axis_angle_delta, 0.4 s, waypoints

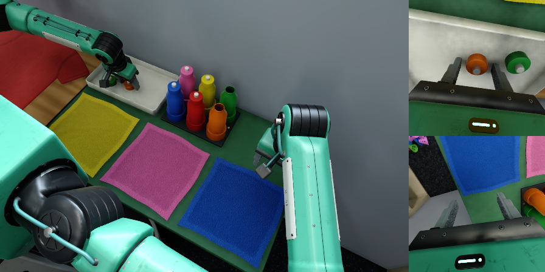R 419 -475 211, 1 2 -100, 0 100 2, 77. L 531 131 23, 21 2 -98, -10 99 0, 60. Base. Camera 76 -476 841, 44 26 -86, 56 -83 4

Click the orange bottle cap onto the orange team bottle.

left position: 0.1 0.0 -0.4; rotation: -0.77 -0.63 0.07 0.2
base: 0.0 0.0 0.0
